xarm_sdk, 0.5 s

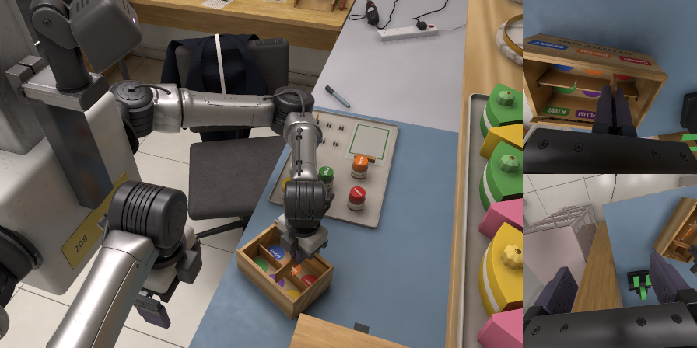R 340 -131 304, 0 0 -100, 0 100 0, 94. L 471 126 97, 0 0 -100, 89 -46 0, 2. Camera 592 -395 877, -26 66 -71, 94 34 -3
right.set_servo_cartesian([340.0, -130.7, 303.6, 180.0, 0.0, 180.0])
right.set_gripper_position(850)
left.set_servo_cartesian([470.6, 125.8, 97.3, 179.8, 0.0, 62.7])
left.set_gripper_position(19)

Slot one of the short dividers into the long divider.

right.set_servo_cartesian([340.1, -130.6, 303.5, 180.0, 0.0, 180.0])
left.set_servo_cartesian([470.7, 126.2, 52.1, 179.7, 0.0, 62.7])
left.set_gripper_position(1)
